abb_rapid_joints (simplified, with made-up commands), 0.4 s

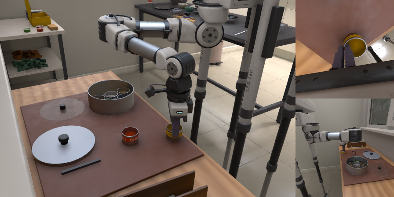R joints 25 92 -94 135 -91 85 -47, 494 229 51, 0 0 -100, -40 -92 0, 5. Torso joints 632. Base. Camera 857 804 534, -37 -80 -48, -91 41 1
MoveAbsJ [25.1,92.4,-94.3,134.7,-91.3,85.4,-46.7], v10, fine, tool0;
g_MoveTo 5.1;
Set_torso [631.8];
Set_base [0.0,0.0,0.0];

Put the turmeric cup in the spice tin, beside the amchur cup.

MoveAbsJ [25.1,92.7,-93.6,134.7,-90.6,85.6,-46.7], v10, fine, tool0;
g_MoveTo 0.4;
